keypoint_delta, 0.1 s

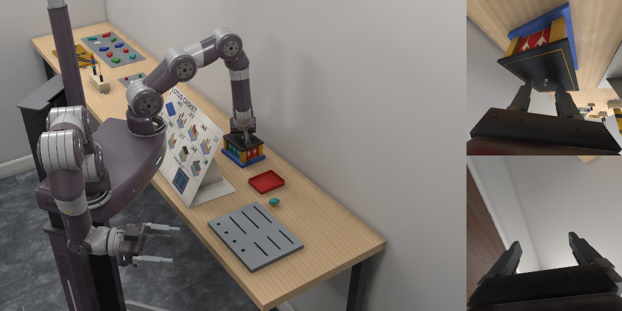R -173 962 1019, 99 7 -8, 9 -5 99, 94. L 12 1156 1850, -1 79 62, -100 1 -2, 46. Base. Camera 1238, -1 56 83, 100 2 0

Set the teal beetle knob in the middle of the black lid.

R500500500 L501486497 B500500500
